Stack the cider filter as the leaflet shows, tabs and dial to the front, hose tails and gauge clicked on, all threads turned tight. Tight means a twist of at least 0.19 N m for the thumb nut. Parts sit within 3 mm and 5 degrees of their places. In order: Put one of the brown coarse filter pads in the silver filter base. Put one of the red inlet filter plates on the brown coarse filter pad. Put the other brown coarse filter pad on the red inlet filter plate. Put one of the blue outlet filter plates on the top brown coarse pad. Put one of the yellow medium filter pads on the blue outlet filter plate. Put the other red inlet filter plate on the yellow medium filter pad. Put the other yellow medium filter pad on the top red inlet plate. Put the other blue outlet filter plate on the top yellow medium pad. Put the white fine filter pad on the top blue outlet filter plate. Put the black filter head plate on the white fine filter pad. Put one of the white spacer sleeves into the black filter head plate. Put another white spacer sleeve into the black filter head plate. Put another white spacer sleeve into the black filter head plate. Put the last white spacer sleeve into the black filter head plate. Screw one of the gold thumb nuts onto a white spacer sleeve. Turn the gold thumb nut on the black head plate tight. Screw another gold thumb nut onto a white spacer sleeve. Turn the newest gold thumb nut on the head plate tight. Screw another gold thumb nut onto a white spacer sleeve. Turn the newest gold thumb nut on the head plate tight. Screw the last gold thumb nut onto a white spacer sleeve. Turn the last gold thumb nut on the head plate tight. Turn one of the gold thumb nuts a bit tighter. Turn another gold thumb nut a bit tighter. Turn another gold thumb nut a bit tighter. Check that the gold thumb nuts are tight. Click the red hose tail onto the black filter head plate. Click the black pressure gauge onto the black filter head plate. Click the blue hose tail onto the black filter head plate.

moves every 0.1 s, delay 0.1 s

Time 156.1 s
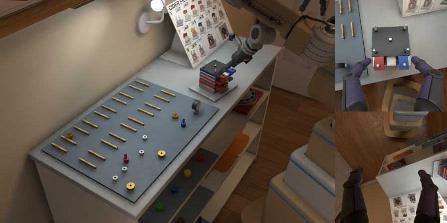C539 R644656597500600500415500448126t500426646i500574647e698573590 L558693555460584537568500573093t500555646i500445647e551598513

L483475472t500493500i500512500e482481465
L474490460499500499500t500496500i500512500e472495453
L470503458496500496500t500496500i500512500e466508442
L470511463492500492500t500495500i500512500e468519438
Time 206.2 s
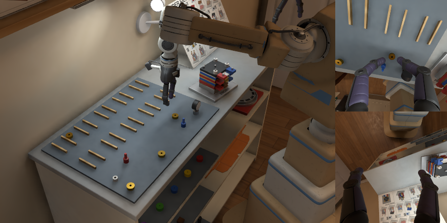C539 R618656589500600500416500446126t500426646i500574647e673573586 L501699512500600500530500595026t500522646i500479647e509605466

B476543500
B474547500
B472549500
B472550500
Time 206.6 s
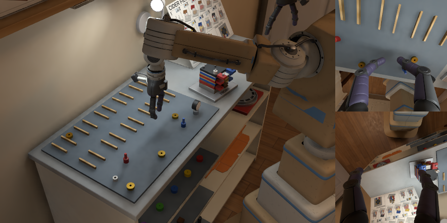C539 R607656570500600500416500446126t500426646i500574647e663573567 L490699493500600500530500595026t500522646i500479647e499605447

B472551501
B472551501
B472549500
B473548500
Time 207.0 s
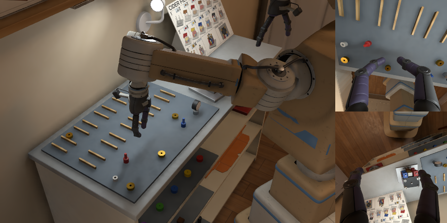C539 R595656547500600500416500446126t500426646i500574647e651573545 L478699470500600500530500595026t500522646i500479647e487605424

B475546500
B477542500
B479538500
B481534500
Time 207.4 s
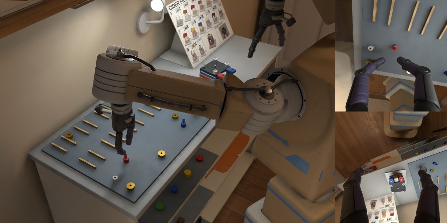C539 R585656528500600500416500446126t500426646i500574647e641573525 L467699451500600500530500595026t500522646i500479647e476605405

B484528500
B488522500
B491516500
B495509500
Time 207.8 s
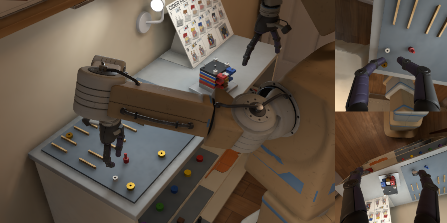C539 R579656516500600500416500446126t500426646i500574647e634573512 L461699439500600500530500595026t500522646i500479647e470605392

hold
hold
hold
hold
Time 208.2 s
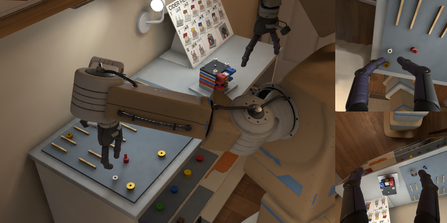C539 R578656515500600500416500446126t500426646i500574647e633573510 L461699438500600500530500595026t500522646i500479647e468605390

L501504498
L501511498
L501522497e498518504
L501530497
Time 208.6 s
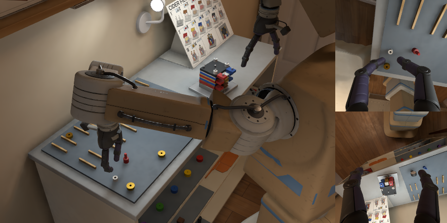C539 R578656515500600500416500446126t500426646i500574647e632573510 L461703437500600500530500595026t500522646i500479647e468607390

L501529497
L501522498
L502515499e499515503
L501509500
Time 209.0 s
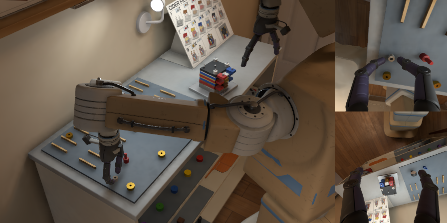C539 R578656515500600500416500446126t500426646i500574647e632573510 L461715437501600500530500595026t500522646i500479647e468614392

L501504499
hold
Lt500496500i500505500
hold
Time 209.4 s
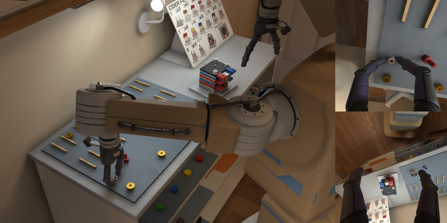C539 R578656515500600500416500446126t500426646i500574647e632573510 L460717437500600500530500595026t500522646i500479646e467617392

Lt500496500
Lt500496500i500505500
Lt500496500i500504500
Lt500496500i500504500
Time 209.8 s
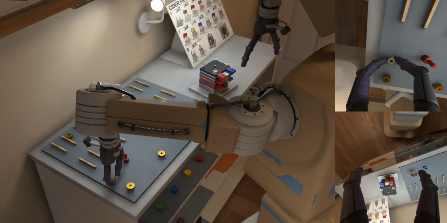C539 R578656515500600500416500446126t500426646i500574647e632573510 L460717437500600500530500595017t500517646i500484646e467617392

Lt500495500i500504500
Li500504500
Lt500499499i500502499
Lt500496498i500507497
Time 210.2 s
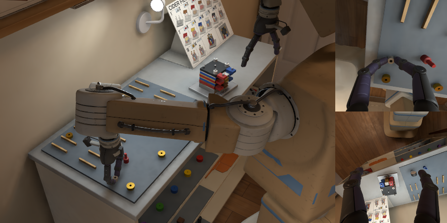C539 R578656515500600500416500446126t500426646i500574647e632573510 L460717437500600501530499595012t500514646i500485647e467617391

Lt500494497i500510496
Li500509497
hold
hold
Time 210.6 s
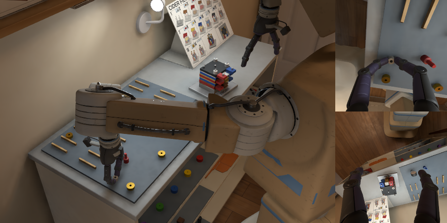C539 R578656515500600500416500446126t500426646i500574647e632573510 L460717437500600501530499595011t500514645i500487646e467617391

L502493498
L502485498
L502472500
L502460501
L506453505
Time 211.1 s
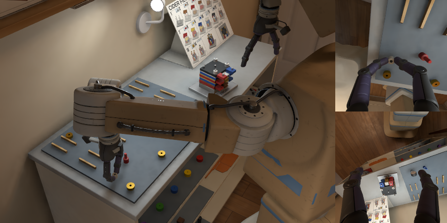C539 R578656515500600500416500446126t500426646i500574647e632573510 L460711437500600501530499595010t500514645i500487646e467614390

L512451512
L520456521e507472521
L526464529e511469531
L530470535e514472537
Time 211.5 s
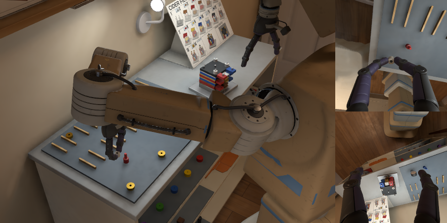C539 R578656515500600500416500446126t500426646i500574647e632573510 L465692442500600501530499595010t500514645i500487646e469604391

R502499500 L532476537e515481539
L533482538e517488541
L533490539e520490541
L532495538e523492541
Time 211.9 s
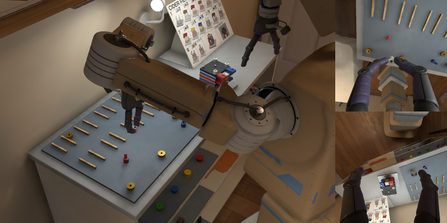C539 R578656515500600500416500446126t500426646i500574647e632573510 L480681460500600500530500595010t500514645i500487646e477594411

L528498533e521497536
L521500525
L513500514
L506499506
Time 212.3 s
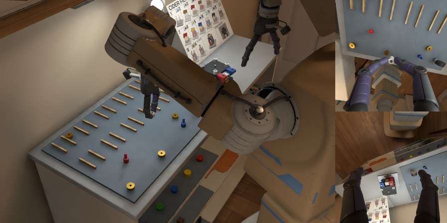C539 R578656515500600500416500446126t500426646i500574647e632573510 L489681473500600500530500595010t500514645i500487646e484593422

hold
hold
hold
hold
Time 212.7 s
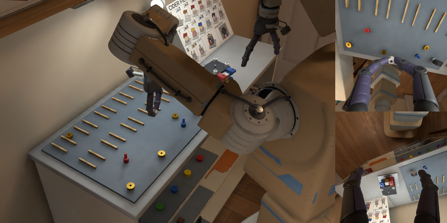C539 R578656515500600500416500446126t500426646i500574647e632573510 L491681474500600500530500595010t500514645i500487646e485593423

hold
B502496500
B507488500
B512480500
B516471500
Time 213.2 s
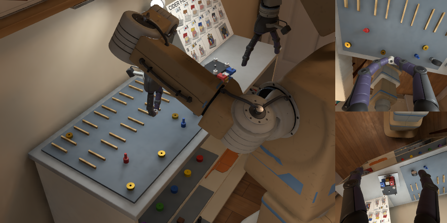C539 R579656517501600500416501446126t500426646i500574647e634573512 L491681476500600501530499595010t500514645i500487646e486593425

B520464500
B524456501
B527451501
B530446500
